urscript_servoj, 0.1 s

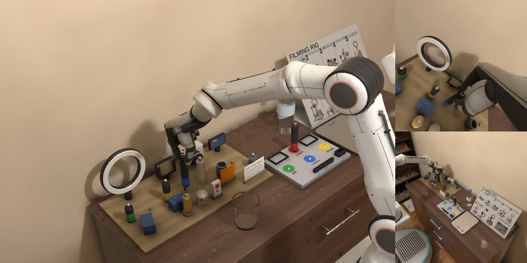R joints -13 19 98 -24 32 16, 714 145 942, 0 0 -100, 100 1 0, 8, tips 22 46 176, 22 87 178, 10 62 90, -14 58 81, -31 59 73. Torso joints 442. Base. Camera -320 829 1862, 67 -49 -55, -62 -78 -7
servoj([-0.2294, 0.3239, 1.7179, -0.4257, 0.5557, 0.2879])
rq_move(241)
set_thumb([0.022, 0.046, 0.176])
set_index([0.022, 0.087, 0.178])
set_middle([0.010, 0.062, 0.090])
set_ring([-0.014, 0.058, 0.081])
set_little([-0.031, 0.059, 0.073])
set_torso([0.442])
set_base([0.000, 0.000, 0.0000])

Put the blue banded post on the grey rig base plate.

servoj([-0.2018, 0.2357, 1.7424, -0.3920, 0.6310, 0.2080])
rq_move(255)
set_thumb([0.023, 0.066, 0.170])
set_index([0.025, 0.067, 0.171])
set_middle([0.010, 0.064, 0.089])
set_ring([-0.014, 0.060, 0.080])
set_little([-0.031, 0.060, 0.073])
